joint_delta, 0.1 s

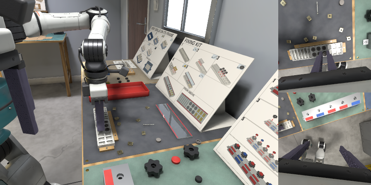R joints 112 43 -87 121 -66 97 -100, 342 -150 213, 0 0 -100, 0 -100 0, 128. L joints 95 48 -104 124 -93 79 101, 364 180 33, 0 0 -100, 43 -90 0, 16. Torso joints 291. Base. Camera 567 -304 412, -13 89 -44, 99 16 3

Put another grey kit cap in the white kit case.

L493497496496491495500494 B500500500
